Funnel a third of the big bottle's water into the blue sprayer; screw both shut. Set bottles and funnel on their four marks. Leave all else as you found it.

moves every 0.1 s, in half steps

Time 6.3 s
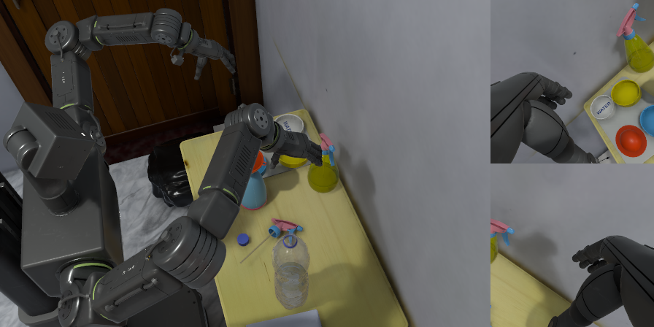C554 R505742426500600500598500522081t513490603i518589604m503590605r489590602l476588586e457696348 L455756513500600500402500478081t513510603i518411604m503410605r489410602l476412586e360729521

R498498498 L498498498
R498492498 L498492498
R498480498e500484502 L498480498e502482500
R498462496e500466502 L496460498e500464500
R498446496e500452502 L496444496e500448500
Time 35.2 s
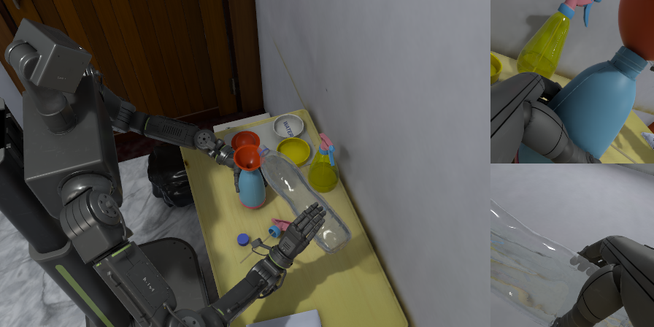C554 R516787416575500567510401489075t508495604i518583606m503583606r490584603l477588586e438776341 L475824464523526406403500476070t512504605i517421606m503421606r489420603l477423591e372803522

hold
hold
R496494502504500502500
R496494502506500504500
R496494500510500506500
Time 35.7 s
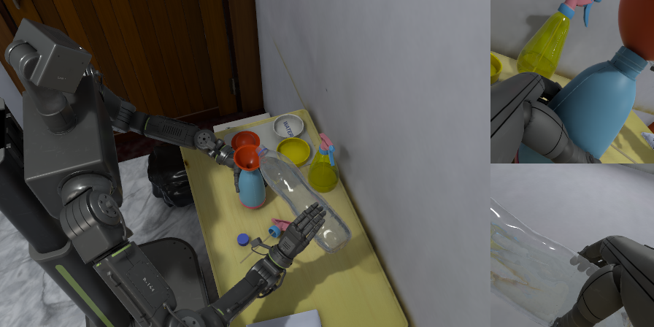C554 R516787416575500567511401488075t508495604i518583606m503583606r490584603l477588586e438776341 L475824464523526406403500476070t512504605i517421606m503421606r489420603l477423591e372803522

R496492500514500510500
R498492500518500515500e502502502
R498492500521500517500e500502502
R498492498525500521500
R498496498527500523500
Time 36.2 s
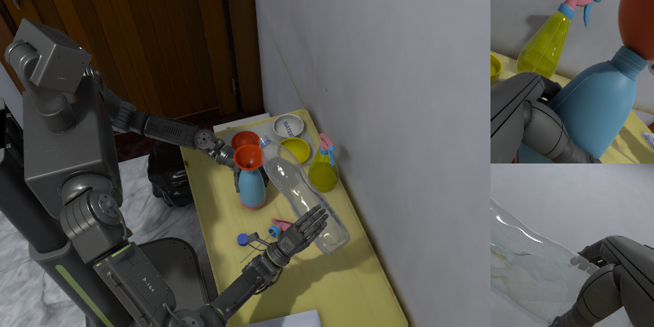C554 R516786415575499567522406474075t509495604i517583606m503583606r489584603l477588586e437776341 L475824464523526406403500476070t512504605i517421606m503421606r489420603l477423591e372803522

R498498496527498523500
R500500494525498521500
R500504490525498521500
R500508488527498521500
R502510488527496521500
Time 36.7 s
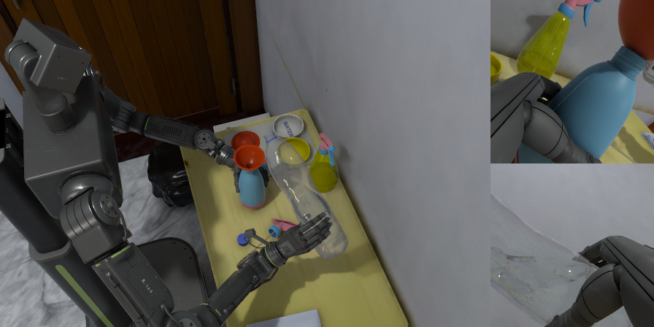C554 R516788413574498567538419456075t511495604i517584606m502582606r489583603l477588586e435778341 L475824464523526406403500476070t512504605i517421606m503421606r489420603l477423591e372803522

R502512486527496521500 Li500505501r501505500l501504501
R502512486527496521500
R502512486525498521500
R502510488525496523500 Lm501512500l500502501
R502510488527496523500
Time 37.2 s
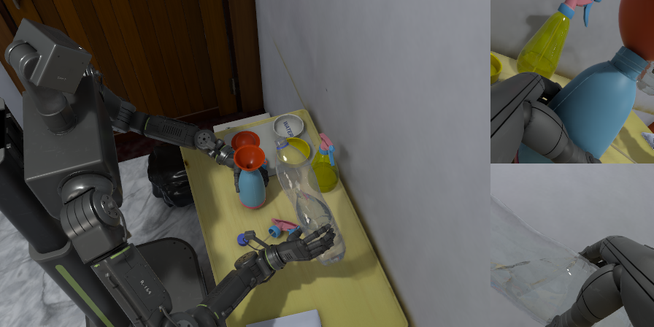C554 R518792410572496569552437442075t511495604i516584606m502582606r489583603l477588586e434779341 L475824464523526406403500476070t512503605i517420606m503421606r489420603l476423591e372803522

R502512486527496523500e498498498
R503516484527498521500e500498498 Ll501505501
R503520484525498521500
R503522484527496521500 Lr501506500l501503501
R505526482527496523500
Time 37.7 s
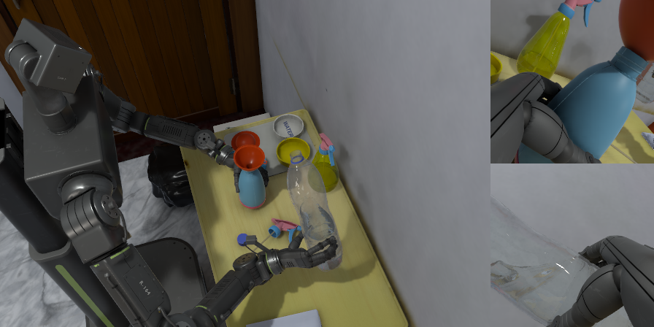C554 R519796407571492570562460432075t510496604i516584606m502583606r489584603l477588586e433779340 L475824464523526406403500476071t512504605i517420606m503421606r489420603l477423591e372803522

R505528480527496523500
R505530480525498523500
R505530482523498521500
R505532482525498521500
R505532482525496521500
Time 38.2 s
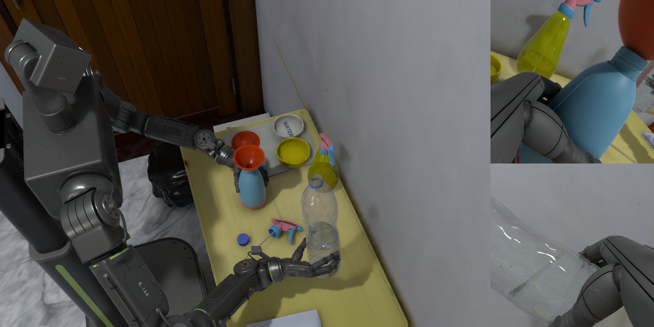C554 R520804402571490570568485428075t509496604i516584606m502583606r489584603l477588586e431780340 L475824464523526406403500476071t512504605i517420606m503421606r490420603l477423591e372803522

R505532480525496521500
R505528482523496519500
R503524484521498517500
R502518488516498515500
R500512492512500510500
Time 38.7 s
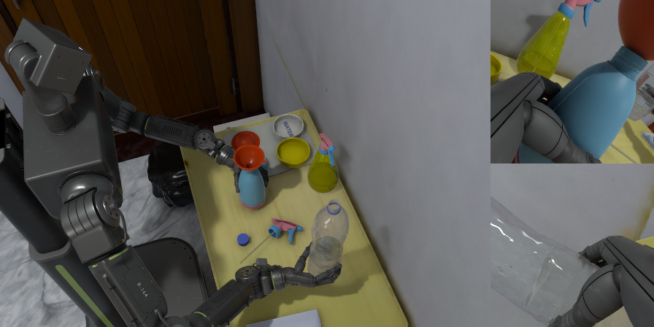C554 R522811399571488570570506429075t508497605i516584606m502583605r489584603l477588586e430780339 L475824464523526406403500476071t512504605i517420606m503421606r490420603l477423591e372803522

R500506496508500506500
hold
hold
hold
hold
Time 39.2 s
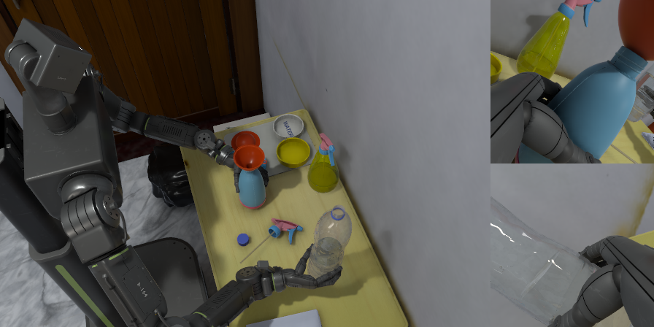C554 R522812398571488569570510430075t508497605i516584606m502583605r489584603l477588586e430780339 L475824464523526406403500476071t512504605i517420606m503421606r490420603l477423591e372803522

Ll500504501
hold
hold
hold
hold
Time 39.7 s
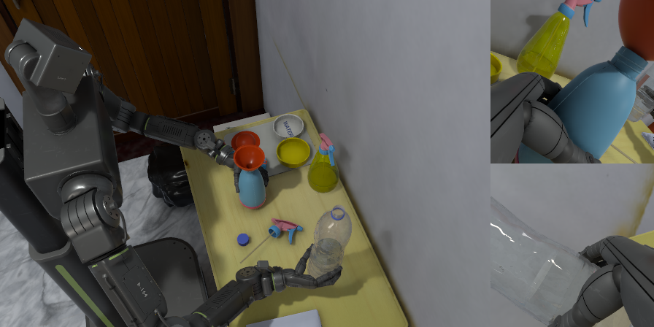C554 R522812398571488569570510429074t508497605i516584606m502583605r489584603l477588586e430780339 L475824464523526406403500476071t512504605i517420606m503421606r490420603l476424591e372803522

R496498500
R496502500500498498500
R496506502500498496500
R498506502502500494500
R498508502
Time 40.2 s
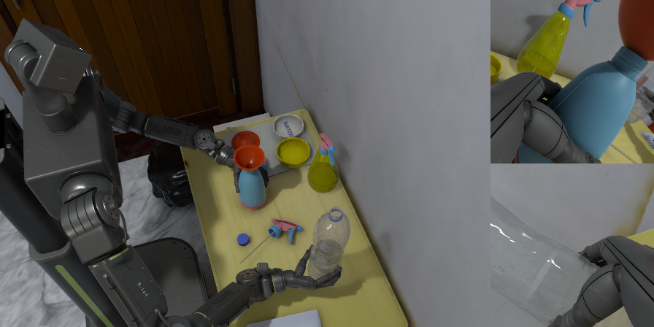C554 R522813398570486569571509430074t508497605i516584606m502583605r489584603l477588586e430781340 L475824464523526406403500476071t512504605i517420606m503421606r490420603l476424591e372803522

R498508502502500494500
R496510502
R498508502500500494500
R498508502
R498508500500500496500
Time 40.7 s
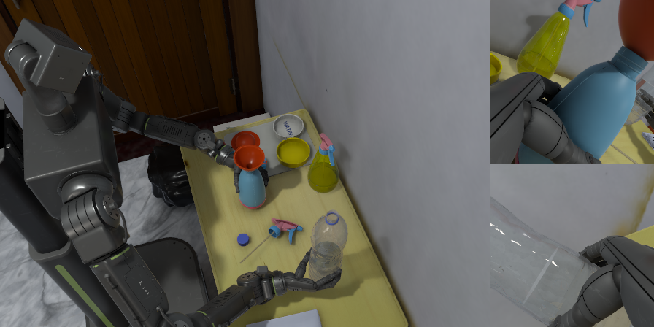C554 R522816398570483569571506430074t508497605i516584606m502583605r489584603l477588586e430784343 L475824464523526406403500476071t512504605i517420606m503421606r490420603l476424591e372803522

R498510502
R498510500
R498508502e508504510 Lt498476502i501506501m500512499r500506501l501503501
R498508500e508502510
R498508502e506504510
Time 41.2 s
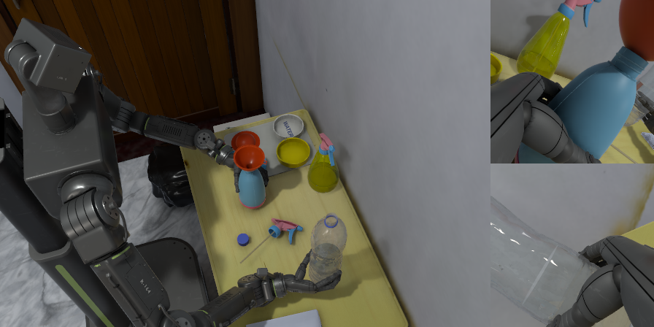C554 R522819398570482570571506430074t510497605i517584606m503583605r489584603l477588586e431785345 L475824464523526406403500476071t512504605i518420606m503421606r489420603l477423591e372803522

R498494502
Rt501529500i499487503r500497500 Lr500505500
hold
hold
hold
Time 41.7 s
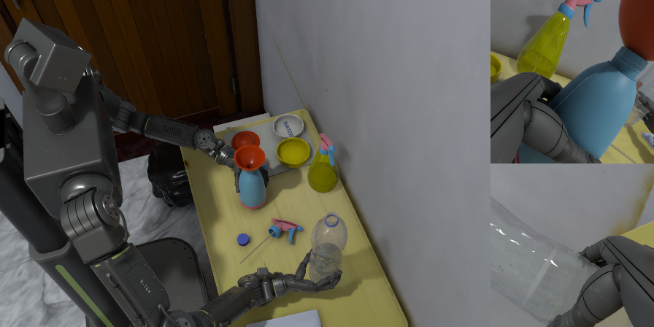C554 R522818398570482570571506430075t509497604i517586605m502583605r489584602l477588586e431785345 L475824464523526406403500476071t512504605i518420606m503421606r489420603l477423591e372803522

hold
R498498500500500498500t503523501i500488503m501492500
Rt501509501i500496501m500497500r500499500
Rt501500500i500501500m500501500r500501500l500501500
Rt500500501m500502500r500502500l500502499
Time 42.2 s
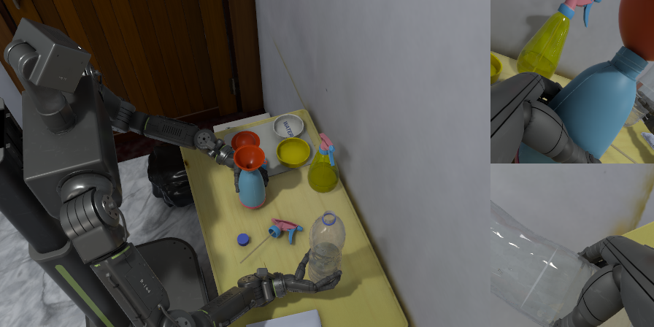C554 R522818398570482570571506430080t507493603i517586605m502584605r489585602l477589585e431785345 L475824464523526406403500476071t512504605i518420606m503421606r489420603l477423591e372803522

Rt501501501i500502499m500503500r500503500l500503498
Rt501501501i500503499m500503500r500503500
R498498500t502499500i500506497m500506499r500506499l500505496
Rt505492497i500512493m501511496r500510496l500506495
Rt504488494i501516489m501511495r500510495l499508493
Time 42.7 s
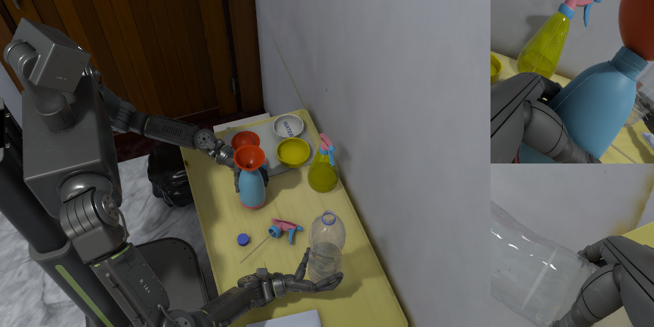C554 R522818398569482570571506430081t510486601i517593602m503593603r489594600l477593582e431785345 L475824464523526406403500476071t512504605i518420606m503421606r489420603l477423591e372803522

Rt504489493i501514490l499506495
Rt500496497i501503497l499503497
Rt501500500i500496502l500499500
Rt500502501i500495504
Rt501501500
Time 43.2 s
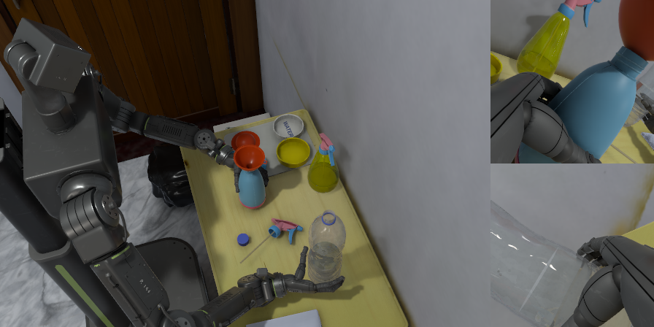C554 R522818398570482570571506430081t512480598i517599598m503598600r489599597l477594581e431785345 L475824464523526406403500476071t512504605i518420606m503421606r489420603l477423591e372803522

Rt501501500l499502498
hold
hold
hold
hold
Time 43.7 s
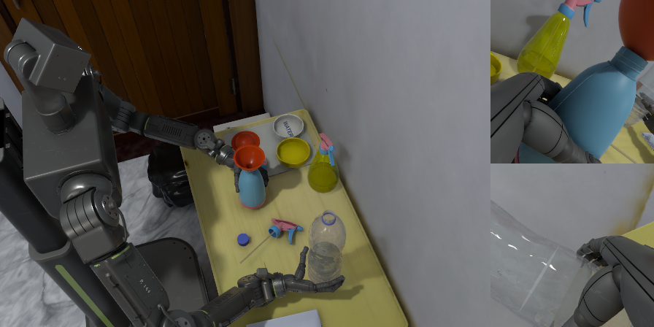C554 R522818398570482570571506430081t513481598i518598599m503599600r489599597l477594581e431785345 L475824464523526406403500476071t512504605i518420606m503421606r489420603l477423591e372803522

R498498502498500500500 Lt499476502i499506501m501512499r501506501l500503501
R500498502496500502500
R502496504490502504500
R504494504486502508500 Lr501505500
R506494506482500509500
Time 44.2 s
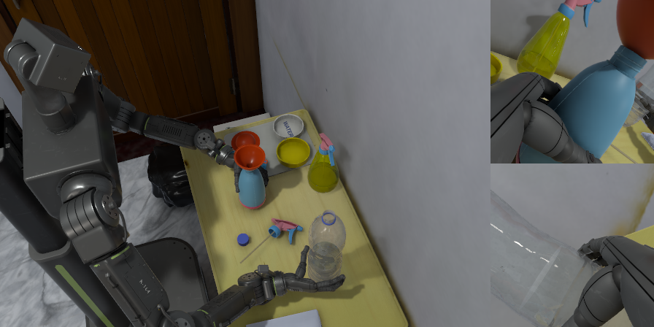C554 R522818399571488570571504429081t513481598i518598599m503599600r489599597l477594581e431784344 L475824464523526406403500476071t513504605i517420606m503421606r489420603l476424591e372803522

R506494506480500509500
R506494506482500507500
R504494504486500506500
hold
hold
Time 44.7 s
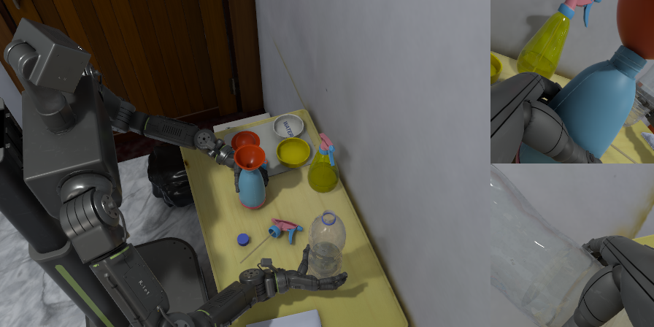C554 R524818400571499571571500429081t513481598i518598599m503599600r489599597l477594581e431782342 L475824464523526406403500476071t513504605i517420606m503421606r489420603l476424591e372803522

hold
hold
Lt497476501l501503501
hold
R500500500
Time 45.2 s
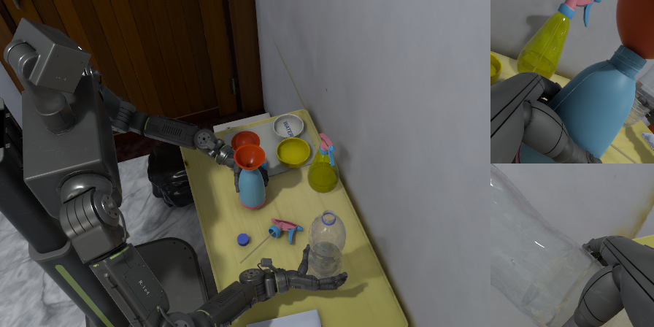C554 R524818400571499571571500429081t513481598i518598599m503599600r489599597l477594581e431782342 L475824464523526406403500476070t513503605i517420606m503421606r489420603l476424591e372803522

hold
hold
hold
Ri500494504m500494503r500496503l500491506
hold
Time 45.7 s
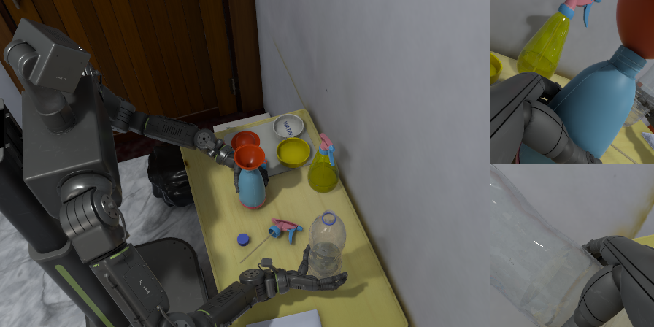C554 R524818399571499571571500429081t513480598i518597601m503596602r489597598l477589585e431782342 L475824464523526406403500476071t513504605i517420606m503421606r489420603l477424591e372803522

Ri500492504m500495503r500495503
Ri500491504m500495503r500494503l499500500
Rm500495502r500494502
Rm500495501r500495502
Ri500502499m500495500r500495501
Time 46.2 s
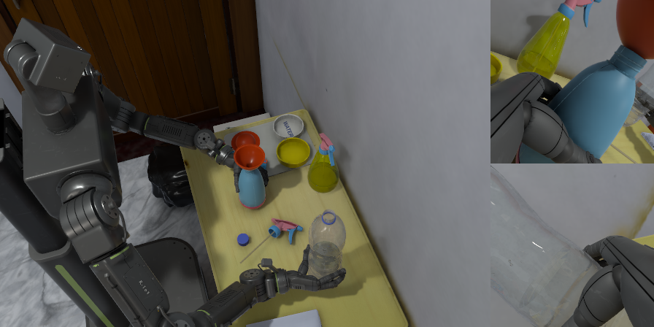C554 R524818399571499571571500429081t513480598i518588605m503588605r489589602l477586587e431782342 L475824464523526406403500476071t513504605i517420606m503421606r489420603l477424591e372803522

Rm500495500r500494500
Rm500494500
Rm500494500r500496500
Ri500501500m500495500r500495500
Rm500494500r500495500
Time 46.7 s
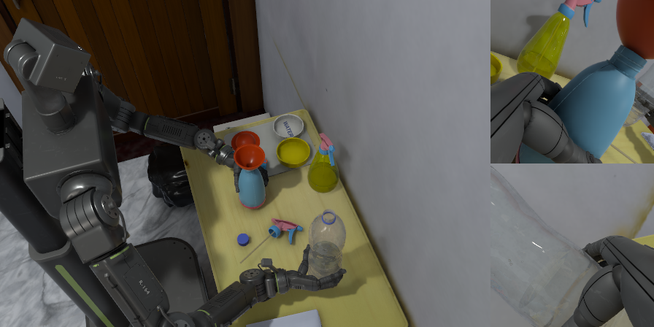C554 R524818399571499571571500429081t513480598i518591603m503581605r489581602l476586587e431782342 L475824464523526406403500476071t513504605i517420606m503421606r489420603l477424591e372803522

Rt500507503i500497501m500498500r500499500l500499501
Rt500508503i500496501
Rt500509503i500495501m500498500r500499500
Ri500496501m500494500r500497500 Lt496476501i501506501
Rt500506502i500495502m500492500l500501500
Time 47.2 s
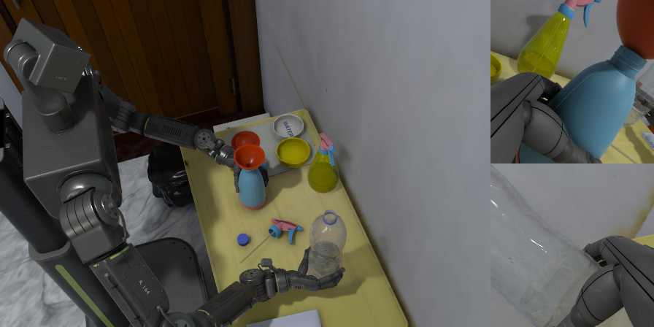C554 R524818400571499571571500429081t513487601i517586605m503580605r489581602l477585587e431782342 L475824464523526406403500476071t513504605i517420606m503421606r489420603l477424591e372803522

Rt500507503i500495502m500491500r500496501
Rt499508503i500494502r500495501
Rt499509503i500492502l500499501
Rt499511503r501498500l500499501
Rt499512502i500491502m500492499r501498500
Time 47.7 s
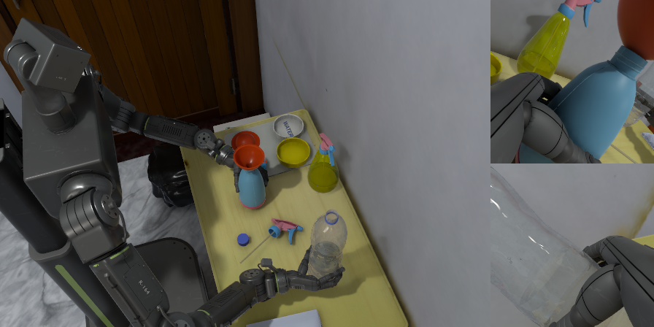C554 R524818400571499571571500429081t513488602i518585606m503579605r489579603l477584588e431782342 L475824464523526406403500476070t512504605i517420606m503421606r490420603l477424591e372803522

hold
Rt499512502i500491502m501490499r500496500l500498501
Rt498512501i500490502r500495500
hold
Rt498513502i500489503m500489500r500494500l500498501
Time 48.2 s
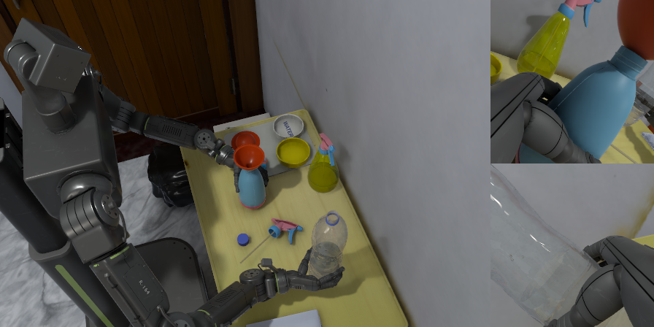C554 R524818400571499571571500429076t514492603i518584606m503579605r489579602l477582589e431782342 L475824464523526406403500476070t512504605i517420606m503421606r490420603l477424591e372803522

Rt498514501i500489502m500488499
Rt497515502i500487503
Rt498517502i499485503r501494500
hold
R498496500
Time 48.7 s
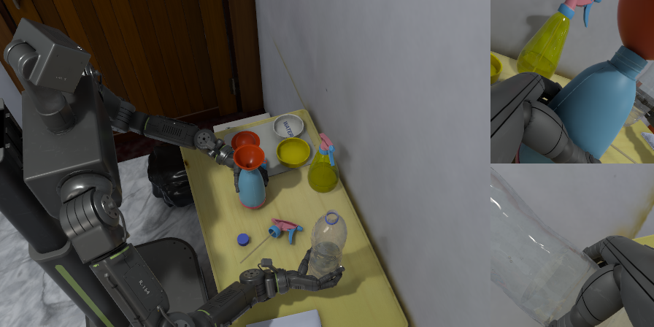C554 R524818399571499571571500429076t513492603i517584606m503577605r490577602l477581589e431782342 L475824464523526406403500476070t512504605i517420606m503421606r490420603l477424591e372803522

R498492500
R498490502498500500500
R498486502496502498500t498516501i500486502r500494500l500498501
R496482504494502496500
R494478504492502494500 Lt498476501m500512499l501504501
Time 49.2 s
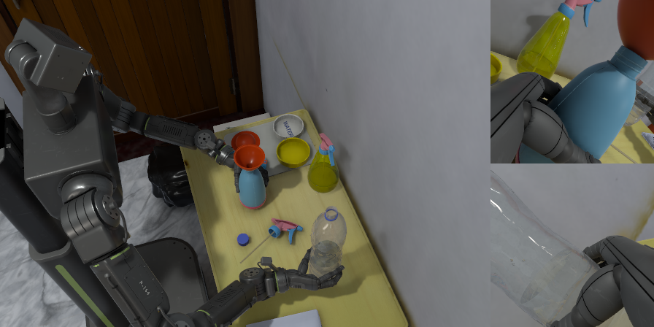C554 R524817400571500570570497429074t511492603i517581606m503577605r489577602l476581589e431782342 L475824464523526406403500476070t512504605i517420606m503421606r490420603l477424591e372803522

R492478506492502492500t500515502i501490502r501493500
R492474506490502490500
R490472508488502490500 Ll501502501
R488468508484502487500
R488468510481504485500
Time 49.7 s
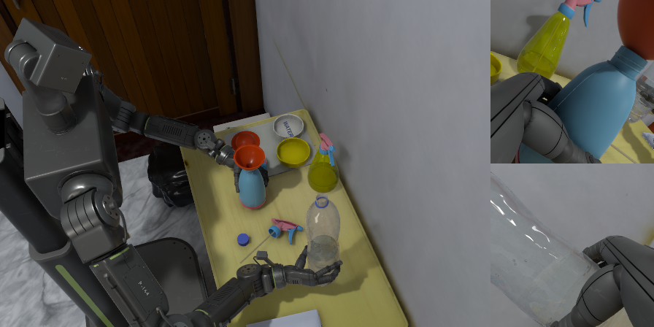C554 R522812401572501569568486428076t511491603i517583606m502577605r489577602l477581589e431781341 L475824464523526406403500476070t512504605i517420606m503421606r490420603l477424591e372803522

R486468510481504483500 Ll500504501
R486470510479504483500
R486472512479504481500t502516502i500487502m501490500l499498501
R484472511477504481500
R484474511477504479500 Ll501501500
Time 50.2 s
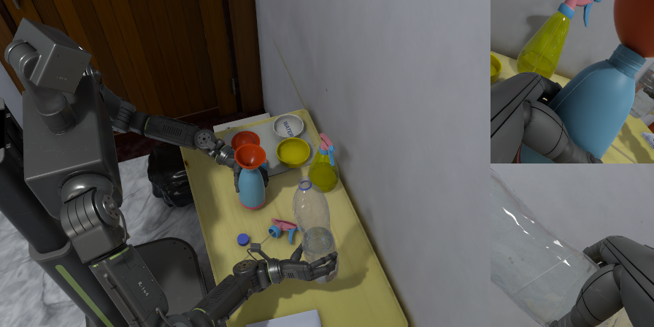C554 R520807403575503566563465430075t513491603i517581606m503577606r489577602l476580590e431781341 L475824464523526406403500476071t514504605i517421607m503422606r490421603l476425592e372803522

R484474511475504479500
R484476513475504479500
R484476513477504481500
R484478511477504481500e508498502
R484478511477506481500t498516502i501490502l501498501
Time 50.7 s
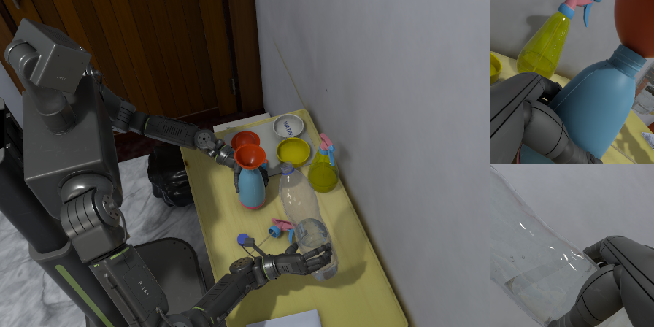C554 R517803405578504563554445437075t514491603i516581606m503577606r489576602l476580590e431781341 L475824464523526406403500476071t513504605i517421607m503422606r490421603l477425592e372803522

R484478511475506481500
R484480511477504481500
R484480511477504481500
R484480511477504479500t497517502i501487502r500496501 Lt495475501
R484480511475504479500
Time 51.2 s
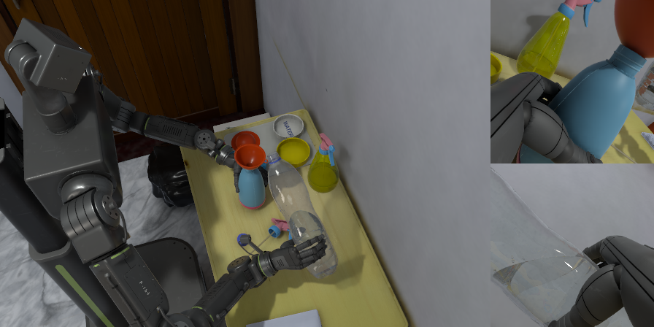C554 R514799407581504559542427446076t514491603i517582606m503576606r489576603l476579590e431781341 L475824464523526406403500476070t513504605i517421607m503422606r490421603l477425591e372803522

R484480511475504479500e496506502
R484480511475504481500e492508502
R484480511477504481500i501491502r501496500
R484480511477504481500
R484480511477504479500
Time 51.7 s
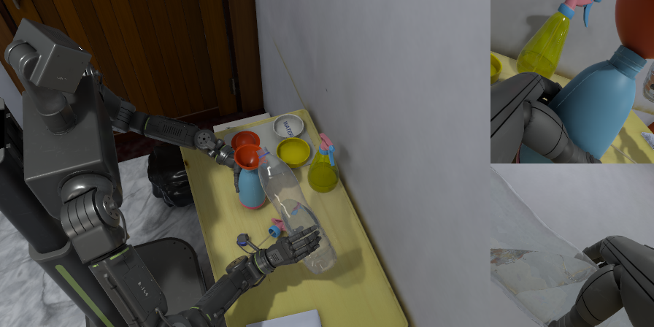C554 R511796410583503556530413460077t514490603i517583606m503576606r489576603l476579590e430782341 L475824464523526406403500476070t513504605i517421607m503422606r490421603l477424591e372803522

R486482512477504481500t496517502i501487502l501499500
R486482512477504481500
R486484510479504483500e496502500
R488484510482504485500i501491502e492506500
R490486508484504487500e492506500
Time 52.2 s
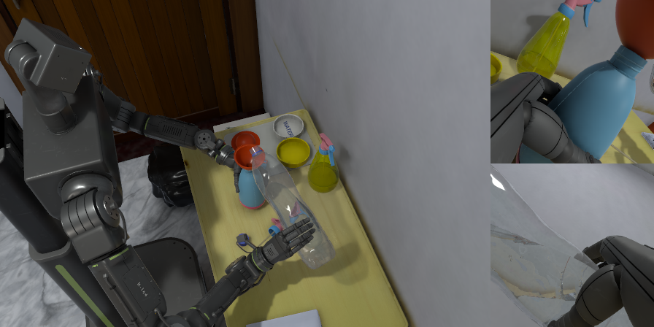C554 R509793412585501553518405473076t514490603i517582606m503576606r489576603l477578590e429782341 L475824464523526406403500476070t512504605i517421607m503422606r490421603l477424591e372803522

R490486506486502490500
R492488506488502492500t494518502i501489502l500501500
R492490504490502492500
R494492504
R494492502496500496500
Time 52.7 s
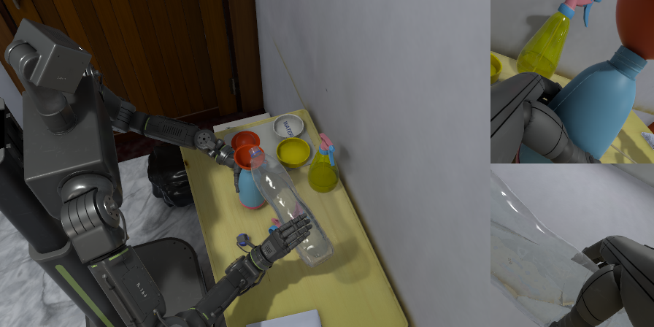C554 R508792412586500551512403480076t512490603i518582606m503576606r489576603l477580590e429782340 L475824464523526406403500476070t512504605i517421607m503422606r490421603l477424591e372803522

hold
R496494502498500498500
hold
hold
Rt497518502i500489502m501492500l499500500
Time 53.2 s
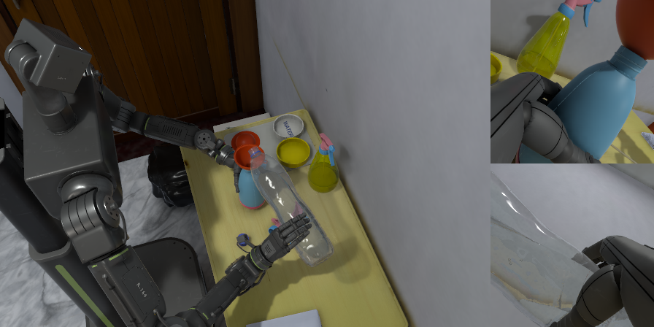C554 R508791413586500551511402481076t512490603i518582607m503576606r489576603l477580590e429782340 L475824464523526406403500476070t512504605i517421607m503422606r490421603l477424591e372803522

hold
hold
hold
hold
R496494502t498518502i499489502l499499500 Lt497476502r500505501l501503501
